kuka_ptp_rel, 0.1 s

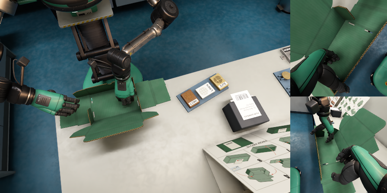R joints 53 42 -36 94 88 -80 -9, 505 -128 954, -29 25 -93, 64 77 0, 41, tips 15 19 124, 21 75 126, 4 75 125, -13 76 122, -28 77 109. L joints 65 29 -59 93 56 -96 29, 493 89 887, -41 19 -89, -83 34 45, 85, tips 15 7 124, 20 -91 126, 4 -95 125, -13 -93 121, -27 -92 108. Torso joints 251. Base. Camera 844 94 1565, -39 10 -92, 29 96 -2

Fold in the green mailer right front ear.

R: PTP_REL {A1 -2.90, A2 2.03, A3 1.72, A4 1.47, A5 1.26, A6 1.66, A7 2.26}
R: GRIP(40.4)
L: GRIP(86.7)
L: SET_thumb({thumb_x 0.1, thumb_y 1.3, thumb_z 0.0})
L: SET_index({index_x 0.0, index_y -1.0, index_z 0.7})
